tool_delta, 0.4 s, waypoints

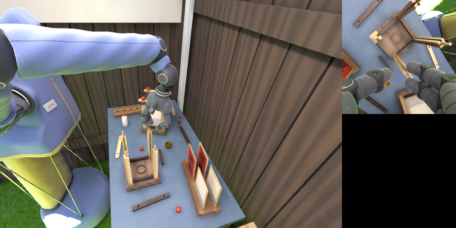R -54 509 596, -20 98 9, -88 -22 42, 22, tips 0 -23 176, 15 21 179, -15 21 178. Base. Camera 1626, 3 60 80, 100 -5 0

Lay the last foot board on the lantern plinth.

R446494516497512451501t500500500i500500500m500500500
